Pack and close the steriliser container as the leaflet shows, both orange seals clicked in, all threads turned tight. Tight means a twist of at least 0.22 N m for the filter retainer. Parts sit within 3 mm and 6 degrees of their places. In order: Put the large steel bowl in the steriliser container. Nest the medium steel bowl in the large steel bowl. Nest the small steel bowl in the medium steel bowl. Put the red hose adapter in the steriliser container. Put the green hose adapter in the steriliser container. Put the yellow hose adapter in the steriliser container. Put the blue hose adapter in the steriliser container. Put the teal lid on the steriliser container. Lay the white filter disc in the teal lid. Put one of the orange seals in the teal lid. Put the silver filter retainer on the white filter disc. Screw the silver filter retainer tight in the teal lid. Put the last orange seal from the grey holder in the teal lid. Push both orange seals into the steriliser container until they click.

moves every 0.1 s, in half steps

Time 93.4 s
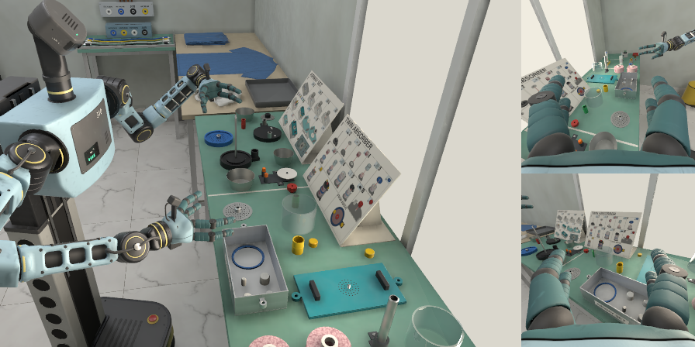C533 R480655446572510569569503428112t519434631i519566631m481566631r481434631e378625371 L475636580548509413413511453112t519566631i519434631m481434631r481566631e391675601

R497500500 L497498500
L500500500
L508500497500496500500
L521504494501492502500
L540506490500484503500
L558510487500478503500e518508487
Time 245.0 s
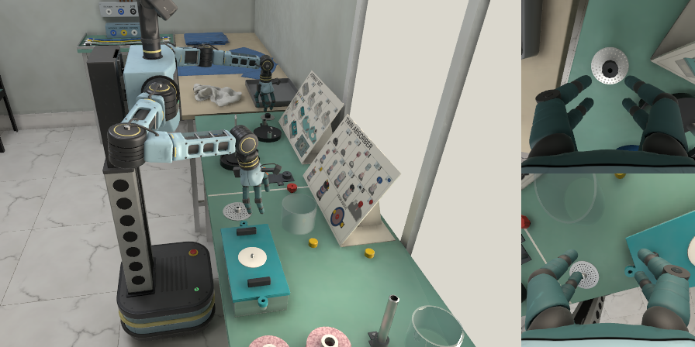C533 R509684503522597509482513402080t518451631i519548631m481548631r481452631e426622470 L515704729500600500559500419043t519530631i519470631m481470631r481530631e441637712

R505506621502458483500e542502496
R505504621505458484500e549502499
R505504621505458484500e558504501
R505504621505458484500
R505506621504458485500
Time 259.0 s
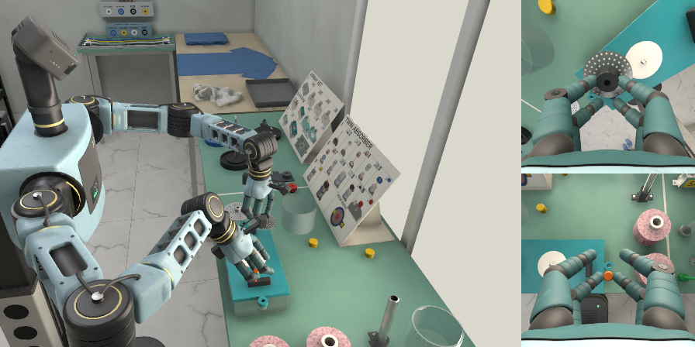C533 R511674418556582512521500402029t518477631i519523631m481514629r481486630e451624341 L509680476500600500453500412023t519519631i519479631m481486630r481515630e450630525

R514566442 L505536496
R512562446 L503524500
R509548458
R504528475 L497500502499500498500
hold
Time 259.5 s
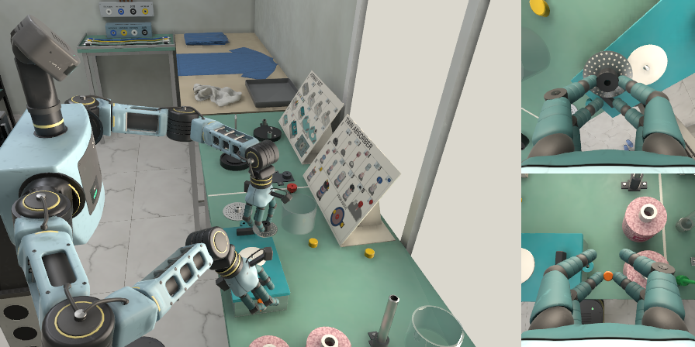C533 R514686408556582512521500402029t518477631i519523631m481514629r481486630e445627336 L510685475500600500453500412023t519519631i519479631m481485630r481515630e450632524

hold
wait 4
L497498500
hold
hold
hold
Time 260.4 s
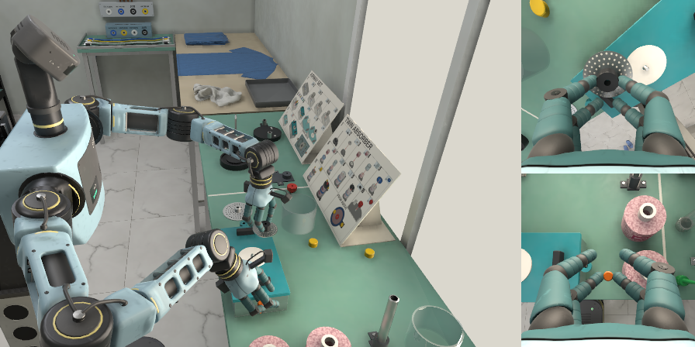C533 R514686407556582512521500402029t518477631i519523631m481514629r481486630e444627336 L510685475500600500453500412023t519519631i519479631m481485630r481515630e450632523

L487498482
L477498462
L467498442
L462502436
L462512436
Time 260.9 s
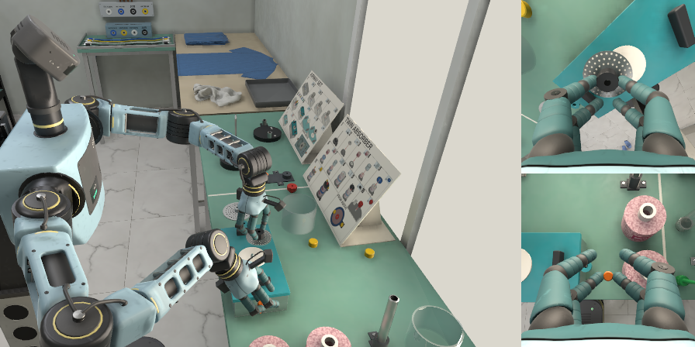C533 R514686407556582512521500402029t518477631i519523631m481514629r481486630e444627336 L505685465501600500453500412023t519519631i519479631m481486630r481515630e450633520

L467524445
L478540464498500501500
L488550484
L495546496
L497536502
